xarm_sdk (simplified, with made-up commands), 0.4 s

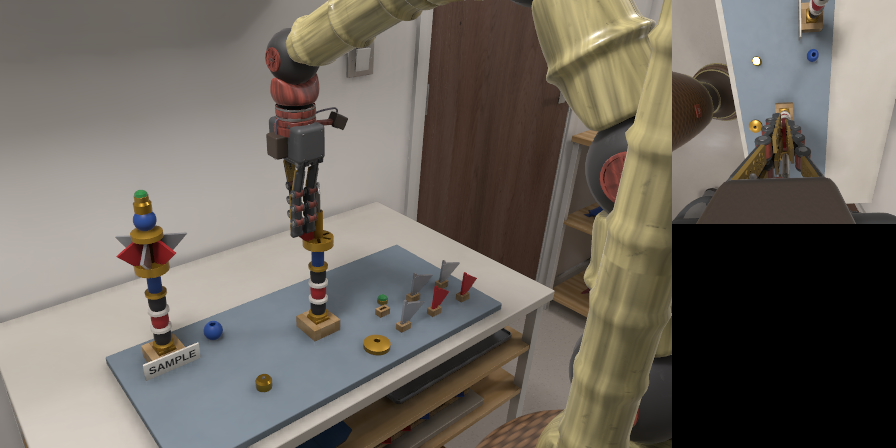R 593 71 1035, 0 -1 -100, 100 5 0, 8. Base. Camera -172 520 1471, 74 -51 -44, -56 -83 1
arm.set_servo_cartesian([593.1, 71.4, 1034.7, -179.9, 0.8, 92.6])
arm.set_gripper_position(52)
base.move(0.0, 0.0, 0.0)

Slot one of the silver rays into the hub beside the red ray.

arm.set_servo_cartesian([590.7, 69.9, 1050.3, -180.1, 0.4, 90.6])
arm.set_gripper_position(103)
base.move(-0.1, 0.1, 0.0)
